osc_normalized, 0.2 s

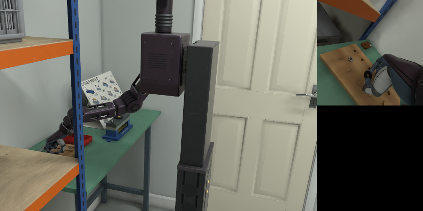R 507 65 48, 0 0 -100, 95 31 0, 9, tips 15 23 91, 15 53 92, 5 37 56, -9 35 50, -18 34 45. Base. Camera -247 1107 663, 25 -92 -30, -96 -28 4

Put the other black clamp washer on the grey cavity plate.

[-0.060, -0.283, 0.058, -0.005, -0.003, -0.118, 0.87, 0.000, 0.000, 0.000, 0.000, 0.000, 0.000, 0.000, 0.000, 0.000, 0.000, 0.000, 0.000, 0.000, 0.000, 0.000, 0.000, 0.000, 0.000]
